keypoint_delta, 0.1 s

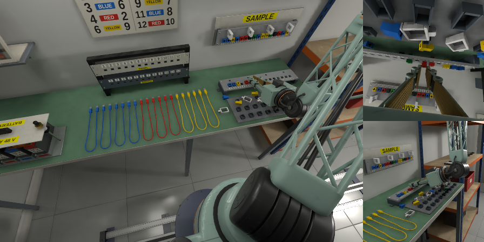R 415 653 710, -20 38 90, -98 0 -22, 16. Base. Camera 1579, 0 84 55, 100 0 0

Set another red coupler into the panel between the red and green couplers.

R499499500485501497517501504 B500500500
